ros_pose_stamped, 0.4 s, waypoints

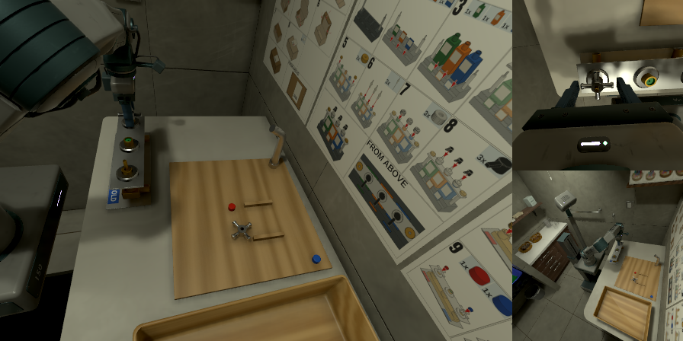R 359 275 987, 0 0 -100, 2 -100 0, 70. Base. Camera 447 -379 1432, 33 63 -70, 94 -28 19
pose: {position: {x: 0.3587, y: 0.2750, z: 0.9875}, orientation: {x: -1.000, y: -0.012, z: 0.002, w: 0.001}}
gripper: {position: 0.0702}
base: {forward: 0.0000, left: 0.0000, turn_left: 0.000}

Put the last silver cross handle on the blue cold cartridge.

pose: {position: {x: 0.3666, y: 0.2631, z: 1.0463}, orientation: {x: -1.000, y: 0.006, z: 0.002, w: 0.001}}
